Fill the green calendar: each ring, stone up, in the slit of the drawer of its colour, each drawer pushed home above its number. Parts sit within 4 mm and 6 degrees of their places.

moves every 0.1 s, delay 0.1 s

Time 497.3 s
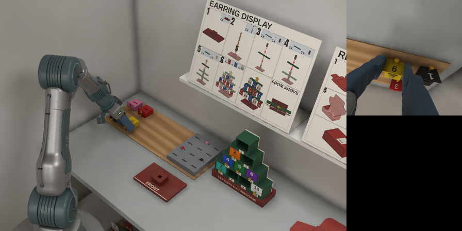C538 R447809637533589531431500573043e415689547

R508457489
R517463478
R527479467500499500500
R534494459
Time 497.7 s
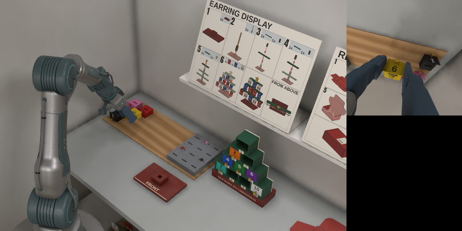C538 R454794630533589532431499572043e415682533

R536500456
R536500456
R536500456
R536500456
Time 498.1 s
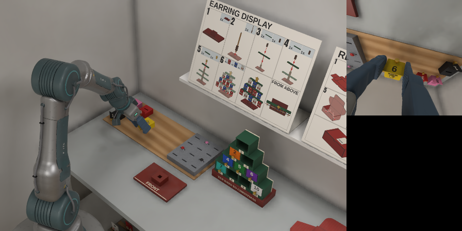C538 R467794615532589533430499572043e418679525

R536500456499499500500
R536500456
R536500456
R536500456500500499500
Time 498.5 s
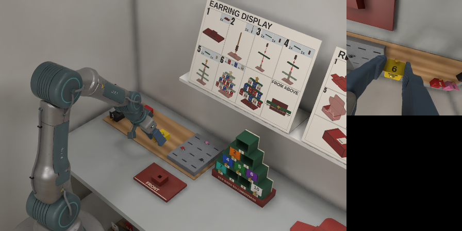C538 R482795597532589533429499571043e420677516

R536500456
R536500456
R536500456
R536501456499499500500
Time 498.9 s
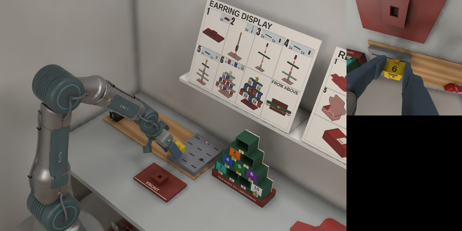C538 R499795577532589533429499571043e423677509

R536501456
R537501457
R536501457
R536501457499499499500
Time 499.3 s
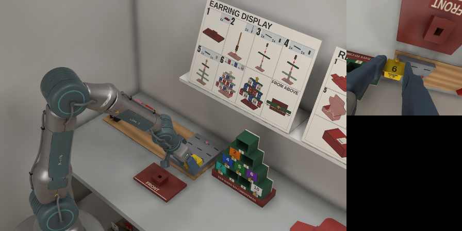C538 R512796562531589534428499570043e427677506

R535501456
R536501457
R535501457
R535501461500500499500
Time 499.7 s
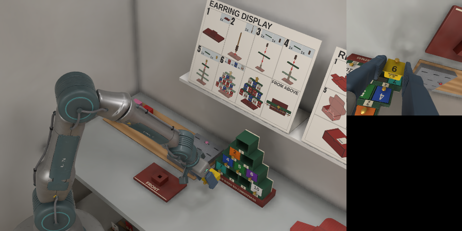C538 R527797545531589534428499569043e435679503

R534502466
R532503478
R528504492
R522504503
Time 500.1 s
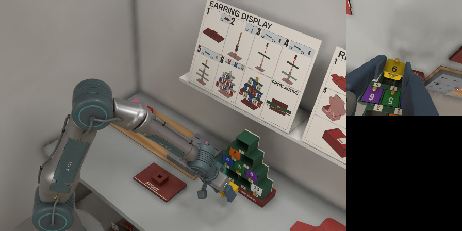C538 R541798533531589534427499569043e445682500

R514504507
R507501506
hold
R499498501
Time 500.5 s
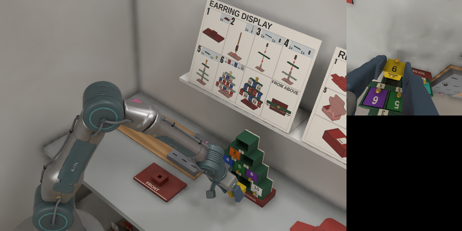C538 R547800535531589534428499569043e452685502

hold
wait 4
R498499501
hold
hold
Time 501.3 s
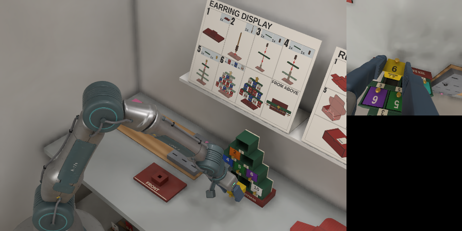C538 R547800535532589534428500569043e452685502

hold
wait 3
R501499503499499501500
R504499506498498501500
R508499509
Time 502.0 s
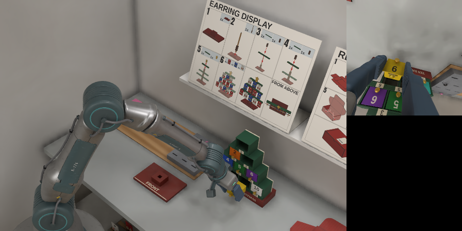C538 R548800536530590533427500568043e453686502

R509499511
R510499513500500500500
R511500513
R510500511
